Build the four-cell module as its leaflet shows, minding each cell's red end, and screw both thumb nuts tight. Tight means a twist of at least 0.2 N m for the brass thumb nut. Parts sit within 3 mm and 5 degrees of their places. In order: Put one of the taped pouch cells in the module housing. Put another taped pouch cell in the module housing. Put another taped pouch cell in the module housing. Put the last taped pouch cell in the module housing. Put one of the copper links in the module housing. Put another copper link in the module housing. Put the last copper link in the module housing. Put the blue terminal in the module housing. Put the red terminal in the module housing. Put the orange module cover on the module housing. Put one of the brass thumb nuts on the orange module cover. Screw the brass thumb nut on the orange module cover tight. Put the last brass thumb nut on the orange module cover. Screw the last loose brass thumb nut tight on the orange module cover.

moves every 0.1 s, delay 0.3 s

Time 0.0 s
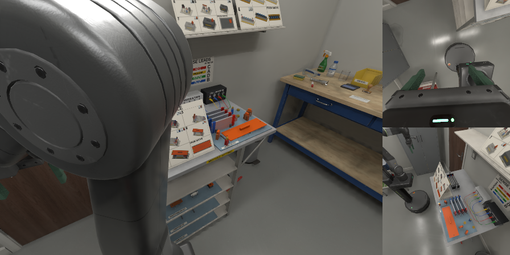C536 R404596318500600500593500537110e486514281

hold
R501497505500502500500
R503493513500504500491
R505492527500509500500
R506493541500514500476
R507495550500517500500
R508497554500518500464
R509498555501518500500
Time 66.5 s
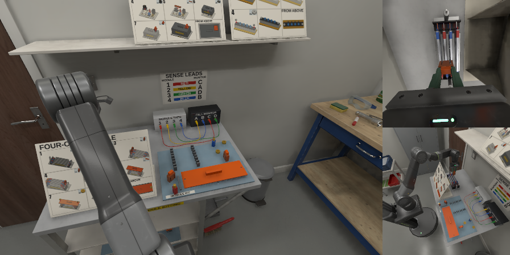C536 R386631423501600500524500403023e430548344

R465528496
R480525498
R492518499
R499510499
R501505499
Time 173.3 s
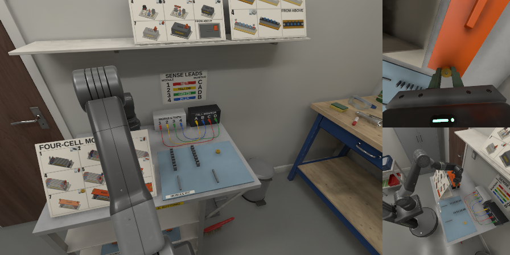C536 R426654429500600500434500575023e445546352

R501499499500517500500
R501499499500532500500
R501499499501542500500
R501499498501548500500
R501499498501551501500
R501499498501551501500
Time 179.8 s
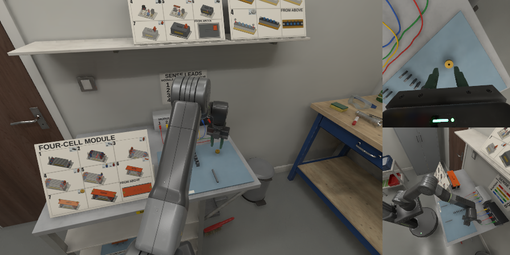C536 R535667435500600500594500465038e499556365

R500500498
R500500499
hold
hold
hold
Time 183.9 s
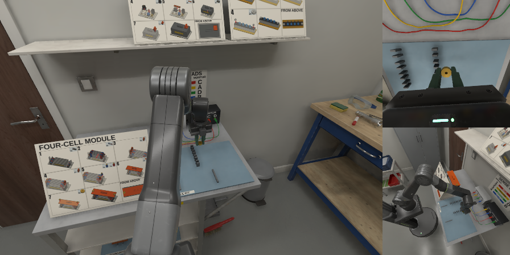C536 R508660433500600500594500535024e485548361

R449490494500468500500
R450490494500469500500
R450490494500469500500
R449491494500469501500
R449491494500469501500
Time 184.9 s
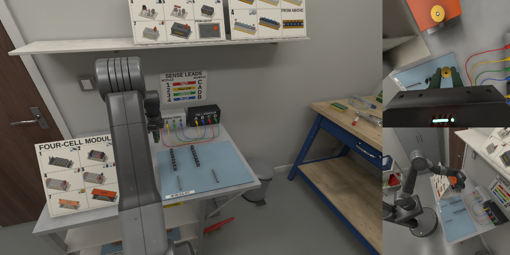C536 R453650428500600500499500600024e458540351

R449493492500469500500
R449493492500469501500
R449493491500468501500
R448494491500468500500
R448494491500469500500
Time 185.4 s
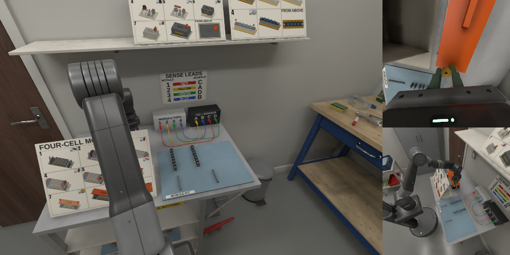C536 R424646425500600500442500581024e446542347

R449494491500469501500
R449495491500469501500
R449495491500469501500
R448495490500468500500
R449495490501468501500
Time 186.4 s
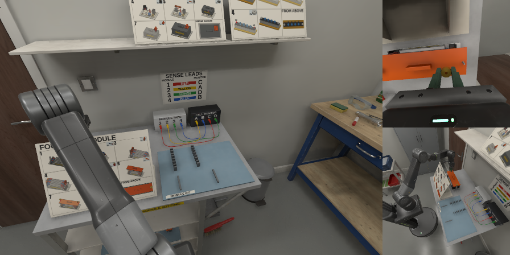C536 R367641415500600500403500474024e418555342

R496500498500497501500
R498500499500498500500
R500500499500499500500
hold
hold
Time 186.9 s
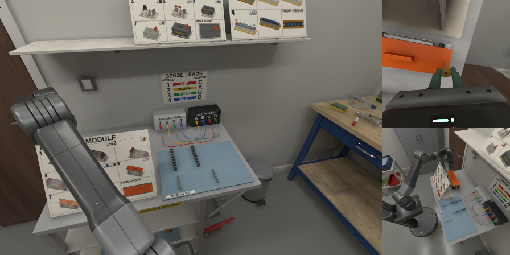C536 R356641413500600500412500453024e412561341

hold
hold
R503499500
hold
R503498500
hold
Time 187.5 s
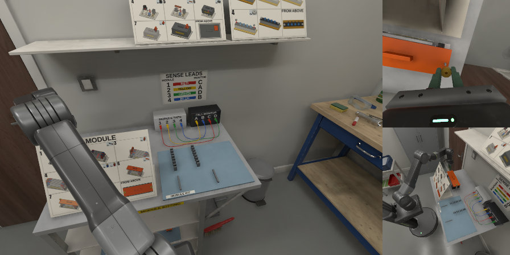C536 R356641413500600500412500452024e412561341

hold
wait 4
R501505499
R501511499
R501514500
R501514501501500500500
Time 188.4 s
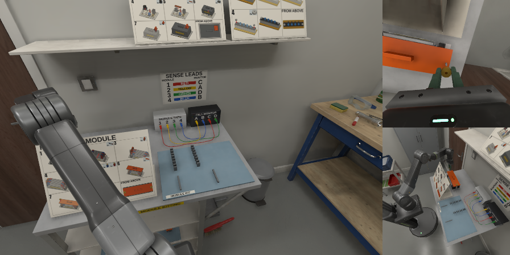C536 R356642413500600500412500452024e412561342

R502514500
R501513499
R501510499
R501507499
hold
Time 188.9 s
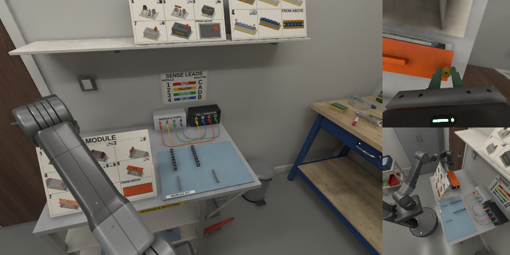C536 R356650413500600501412501452024e411564342

hold
R501500499500516501500
R501500499500534501500
R502500500500544500500
R502500500500549500500
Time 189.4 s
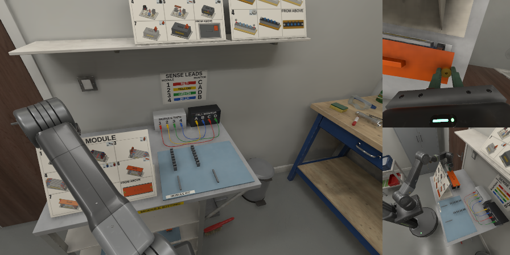C536 R356652413500600501411500455023e410565343

R502500499500552501500
R502500499500553501500
R502500499499553501500
R502500499499553501500
R502500499500553500500
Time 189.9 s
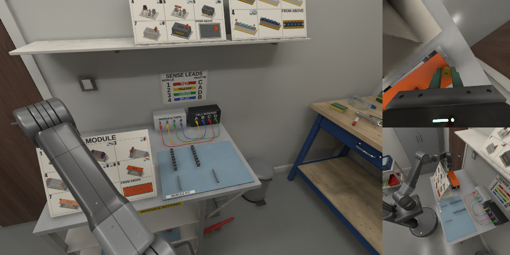C536 R356652413500600501409499541023e410564343

R502500499500553500500
R502500499500553501500
R503500499500552501500
R503500499500552501500
R503500499500553500500
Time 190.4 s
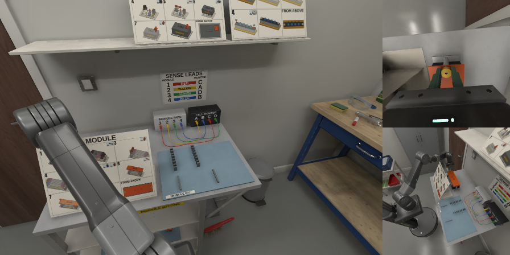C536 R356653413500600501486499599023e410565343

R503500499500553500500
R502500498499553500500
R502500498499553501500
R502500498500552501500
R502500498500552500500
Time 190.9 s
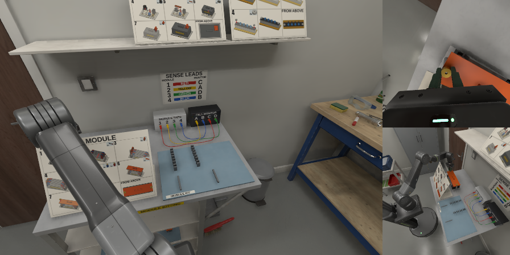C536 R356653413500600501576499565023e410565343

R502500498499553501500
R502500498499553501500
R502500498500553501500
R501500498500552501500
R501500498499552501500
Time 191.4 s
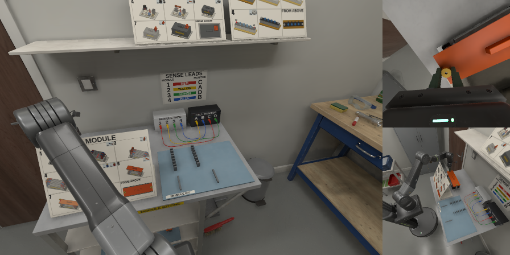C536 R356653413500600501596500471023e410565343

R501499498500553501500
R501499499500553501500
R501499499500553501500
R501499499500550501500
R501499499500539501500
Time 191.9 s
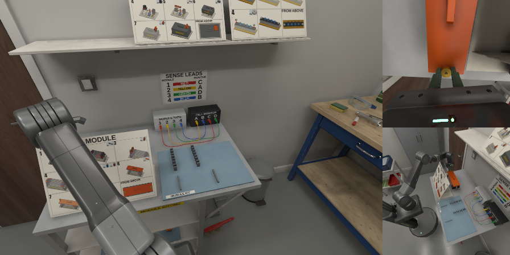C536 R356653413501600501527501404023e410565343

R501499499501526501500
R501499499501513501500
hold
hold
R501499499500500501515
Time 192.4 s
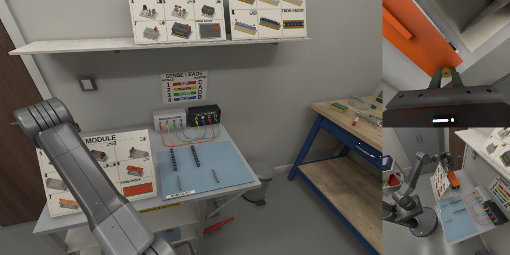C536 R356653413500600500457501410023e410565343

R501499499500500501511
hold
hold
hold
R501499500
R501499500500497500500
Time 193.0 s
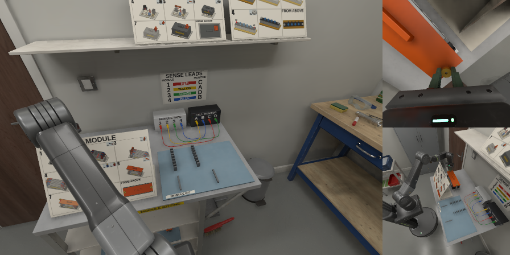C536 R356653413500600500455500410031e410565343

R502499500500482500500
R502499499500466500500
R501499499500455500500
R501499499500448500500
R501499500501446500500
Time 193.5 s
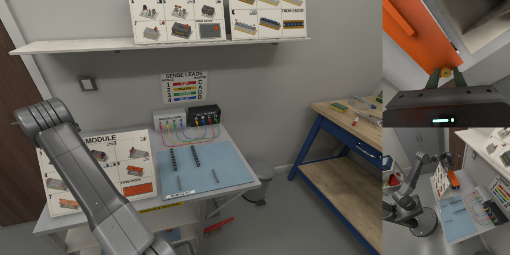C536 R356653413500600500473500404034e410565343

R501499500501446500500
R501499499500445499500
R502499499500445499500
R502499499500446500500
R502499500500446500500
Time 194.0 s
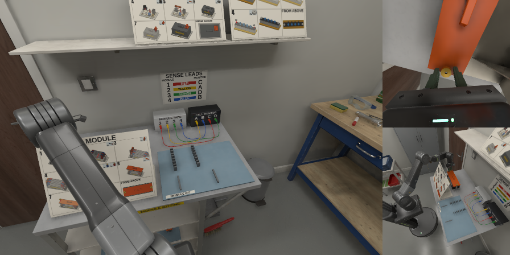C536 R356653413500600501566501425034e410565343

R501499500500445500500
R501499499500445499500
R501499499500446499500
R501499499500446500500
R502499500500445500500
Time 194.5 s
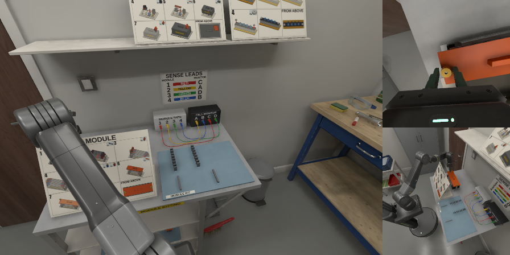C536 R356653413500600501598500520034e410565343

R502498500500445500500
R501499499500446500500
R501499499500446500500
R501499499500445500500
R501499500501445500500
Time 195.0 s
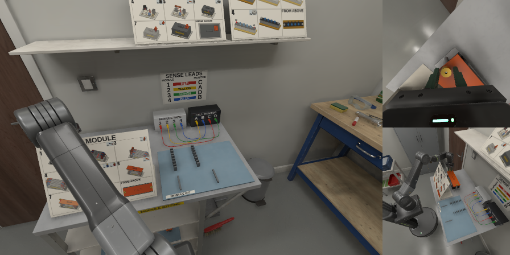C536 R356653413500600500532500595034e410565343

R501499500501446500500
R502499499500446499500
R502499499500445499500
R501499499500445500500
R501498499500445500500
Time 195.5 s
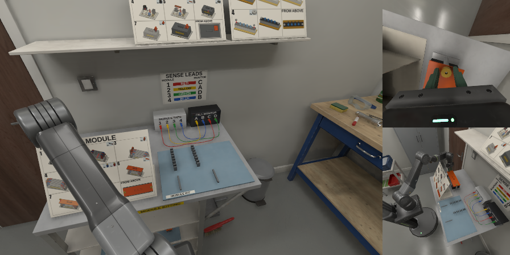C536 R356653413500600501435499576034e410565343

R501499500500448500500
R501499500500460500500
R501499500500473500500
R501499499500486501500
R502499499
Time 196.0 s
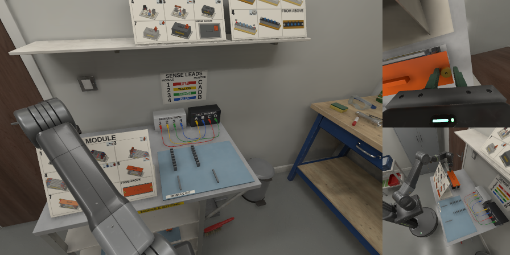C536 R356653413500600500401500485034e410565343

hold
R501499499500501500466
R501499499
hold
hold
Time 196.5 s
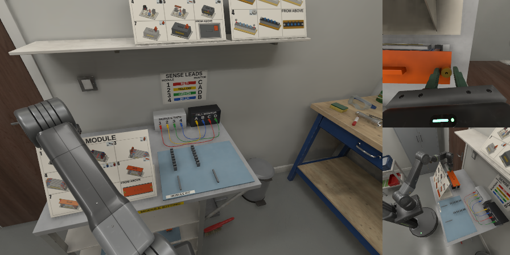C536 R356653413500600500405500468034e410565343

hold
hold
R501499500501502500500
R501499500501517500500
R501499500500534500500
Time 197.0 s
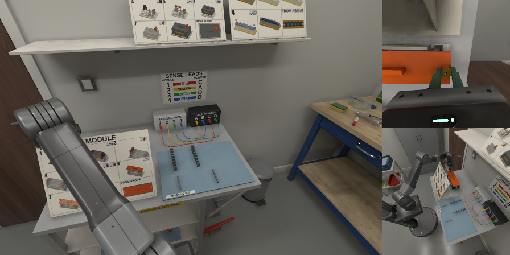C536 R356653413500600500405500468023e410565343

R501499500500546500500
R502499500500552501500
R502499500500554501500
R502499500500554500500
R502499499500554500500
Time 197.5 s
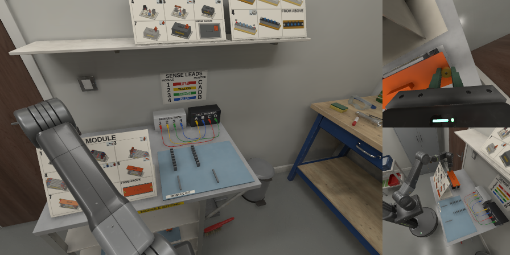C536 R356653413500600501403500523023e410565343

R502499499500555501500
R502499499500555501500
R502499499500555500500
R502499499500555500500
R502499499500554501500
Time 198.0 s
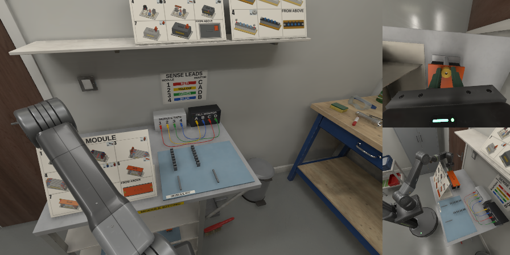C536 R356653413500600500471500596023e410565343

R502499499500554501500
R502499499500555500500
R502499499500555500500
R502499498500554501500
R502499498500554501500
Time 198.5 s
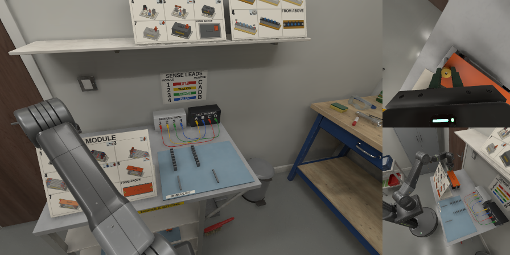C536 R356653413500600501568500573023e410565343

R502499498500555500500
R502499498500555500500
R502499498500555501500
R501499498500554501500
R501499498500554501500
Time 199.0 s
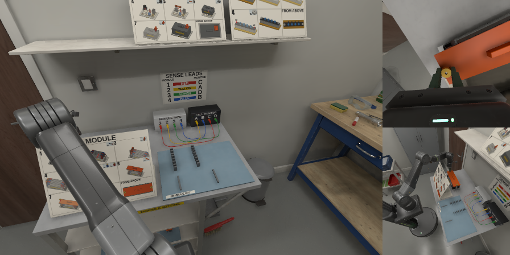C536 R356653413500600501597500478023e410565343

R501499498500555501500
R501499499500555501500
R501499499500554501500
R501499499501552501500
R501499499501541501500
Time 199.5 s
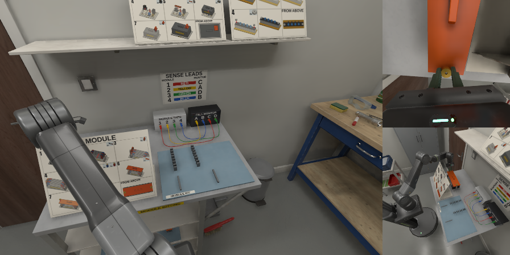C536 R356653413501600500530500404023e410565343

R501499499501527501500
R501499499500514501500
hold
hold
R501499499500500500515
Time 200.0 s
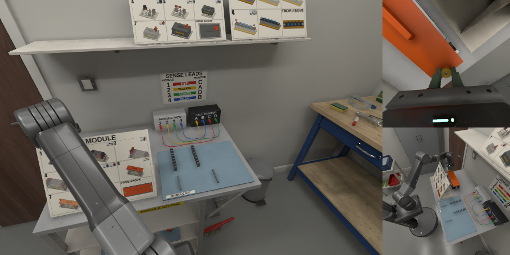C536 R356653413500600500457500410023e410565343

R501499499500500500511
hold
hold
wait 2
R501499500500497500500
R501499500500482500500
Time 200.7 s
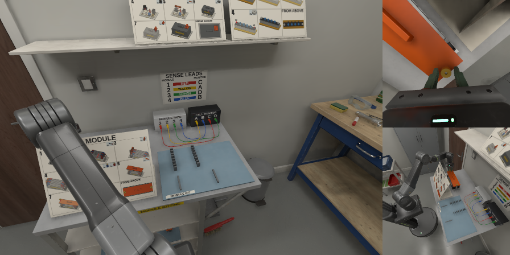C536 R356653413500600500455500411035e410565343

R501499500500466500500
R502499499500455500500
R502499499500448500500
R501498499500446500500
R501498500500445500500
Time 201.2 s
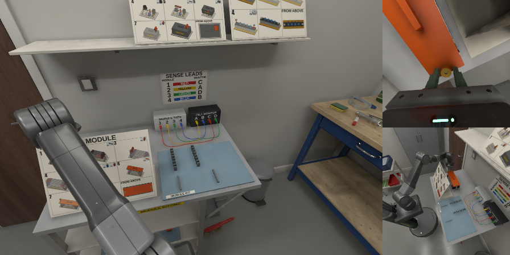C536 R356653413500600500490500401034e410565343

R501499500500445500500
R502499499500446500500
R502499499500446500500
R501499499500445500500
R501499500500445500500
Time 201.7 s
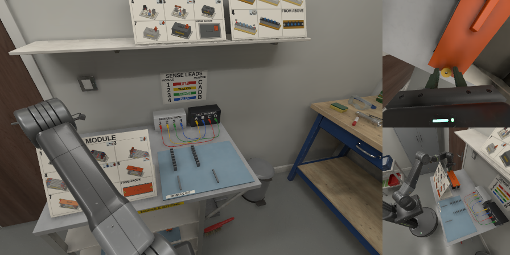C536 R356653413500600501580500440034e410565343

R501499500500446500500
R502499499500446500500
R502499499500445499500
R501499499500445499500
R501499499500446500500
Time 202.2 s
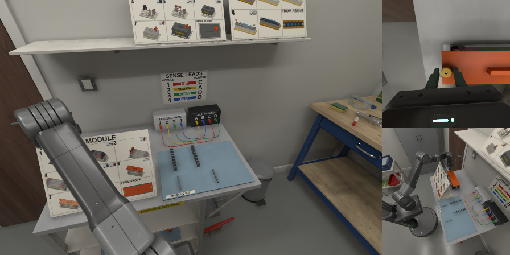C536 R356653413500600500592500539034e410565343

R501499500500446500500
R502499500500445500500
R501499499500445500500
R501498499501446500500
R501499499501446500500
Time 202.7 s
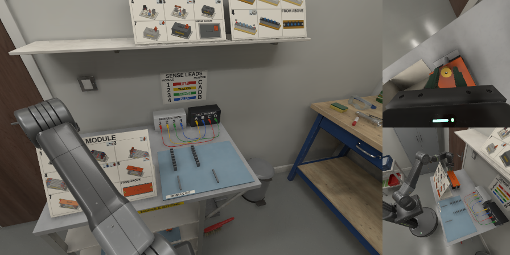C536 R356653413500600500512500599034e410565343

R502499499500445500500
R502499500500445500500
R501499500500445500500
R501499499500446500500
R501499499500448500500
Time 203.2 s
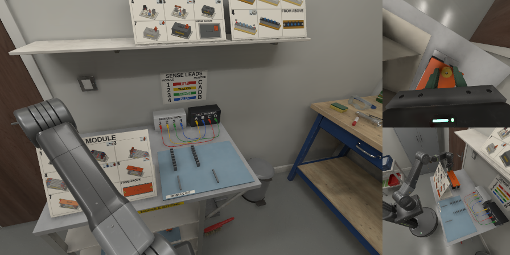C536 R356653413500600500420500560034e410565343

R501498499501459500500
R501499500501473500500
R502499500500487500500
hold
R501499499500500500500
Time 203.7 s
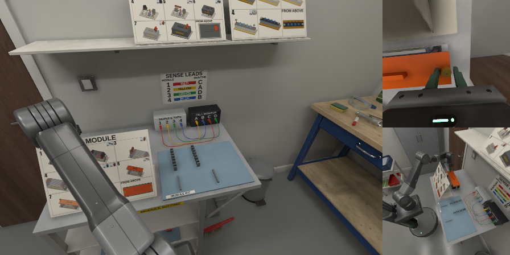C536 R356653413500600501403500475034e410565343

R501499499500500500466
hold
hold
hold
R501499499500503500500
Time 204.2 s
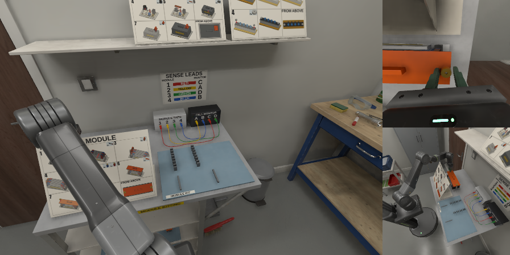C536 R356653413500600501405500468033e410565343

R501499499500517500500
R501499499500534500500
R502499499500546501500
R502499499500552501500
R502499499500554501500
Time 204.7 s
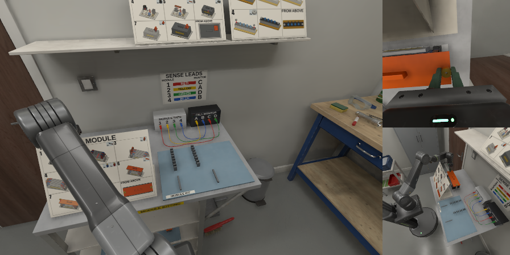C536 R356653413500600500401500486023e410565343

R502499499500554501500
R502499499500554501500
R502499499500555501500
R502499499500555501500
R502499499500555501500
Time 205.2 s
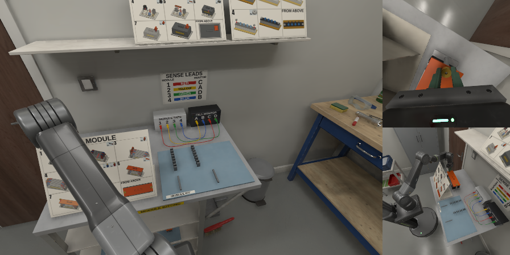C536 R356653413500600501434500575023e410565343

R502499499500555501500
R502499499500554500500
R502499499500554500500
R502499499500555501500
R502499499500555501500
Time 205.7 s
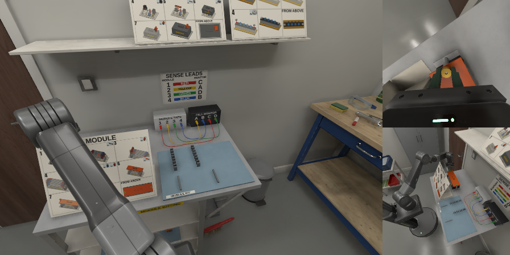C536 R356653413500600501533499595023e410565343

R502499499500555501500
R502499499500554501500
R502499499500554501500
R502499499500555501500
R502499499500555501500
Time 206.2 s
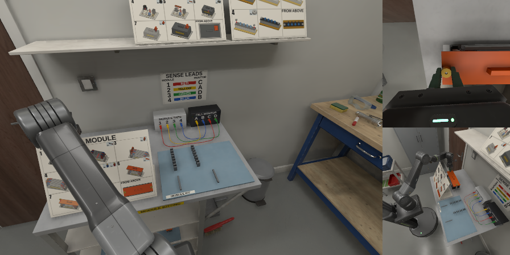C536 R356653413500600501598500519023e410565343

R501499499500555501500
R501499499500555501500
R501499499500554501500
R501499499501554501500
R501499499501555501500
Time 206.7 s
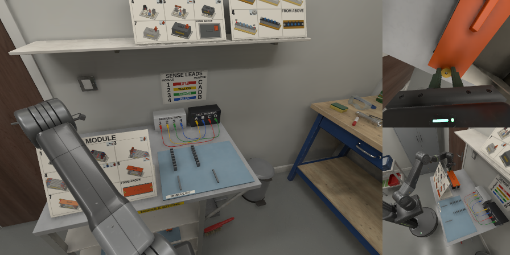C536 R356653413501600500566500425023e410565343

R501499499501553501500
R501499499501541501500
R501499499501526501500
R501499499501513501500
hold
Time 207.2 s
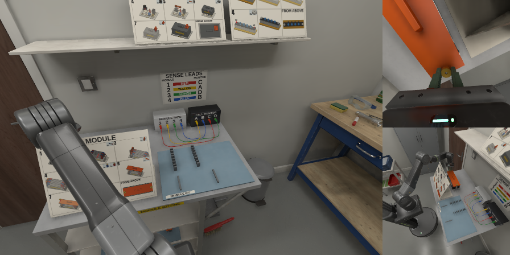C536 R356653413500600500472500404023e410565343

hold
R501499499500500500514
R501499499500500500511
hold
hold
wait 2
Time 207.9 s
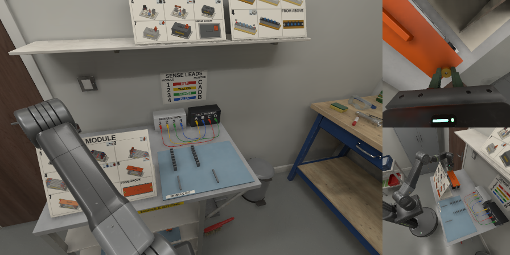C536 R356653413500600500455500410023e410565343

R502498500500497500500
R502498500500484500500
R501499500500469500500
R501499499500458500500
R501499499500452500500
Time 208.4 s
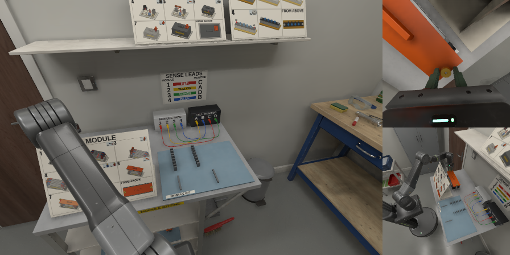C536 R356653413500600500460500408034e410565343

R502499499500450500500
R502499500500449500500
R501499500500449500500
R501499499500450500500
R501499499500450500500
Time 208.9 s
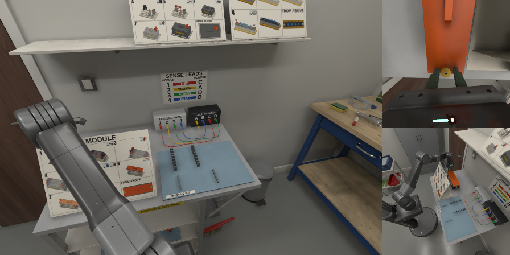C536 R356653413500600501543500410034e410565343

R501499499500449500500
R502499499500449500500
R502499499500449500500
R501499500500450500500
R501499500500450500500
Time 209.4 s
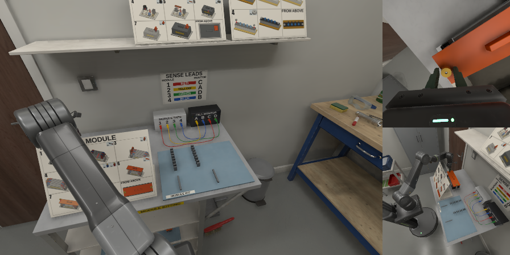C536 R356653413500600500599500484034e410565343

R502499500501449499500
R502498499501449500500
R501499499500450500500
R501499500500450499500
R501499499500449499500
